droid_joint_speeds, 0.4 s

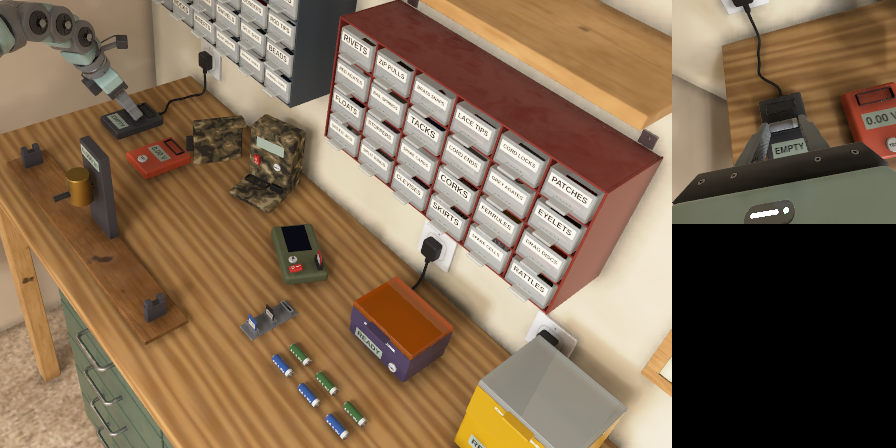R joints -3 5 -25 15 -60 -20 29, 611 295 50, 47 1 -88, 0 -100 -1, 49. Torso joints 548. Camera -26 -1030 1052, 54 50 -68, 75 -65 12

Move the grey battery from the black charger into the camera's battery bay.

[-0.11, -0.06, -0.09, 0.15, -0.05, -0.06, -0.40, 0.67, 0.000]
